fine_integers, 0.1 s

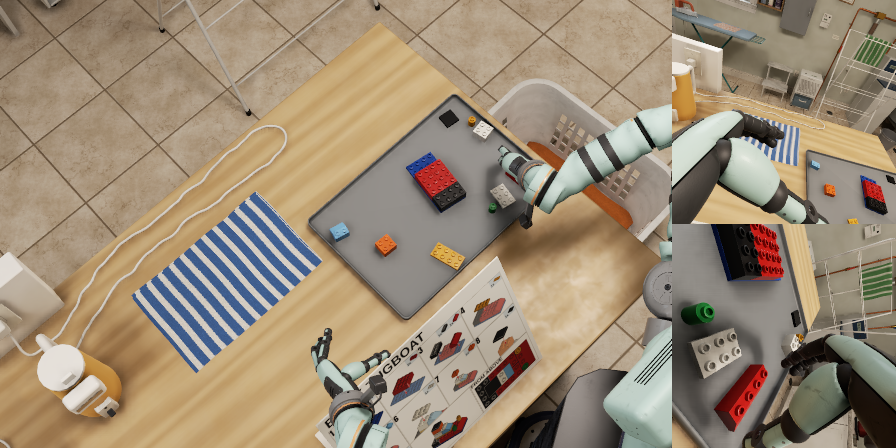R 390 -487 54, -21 -42 -88, 90 -44 0, 73, tips 13 -4 104, 17 82 105, 3 83 105. L 547 43 362, -15 -84 -53, -98 6 19, 81, tips 13 10 103, 18 -89 104, 3 -90 105. Base. Camera 355 363 1701, 20 -35 -92, -94 -34 -8
38961,-48681,5369,23972,14943,-5932,7319,1252,-370,10409,1734,8167,10545,308,8251,10510,54666,4282,36206,15970,-15210,6754,8060,1271,1028,10333,1783,-8902,10427,341,-8951,10525,0,0,0

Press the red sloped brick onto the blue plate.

38962,-48695,4601,24055,14853,-5959,7327,1199,-440,10403,1817,8242,10539,308,8235,10510,54686,4264,36186,15971,-15206,6750,8060,1269,1025,10334,1784,-8896,10429,341,-8945,10527,-7,-14,-1
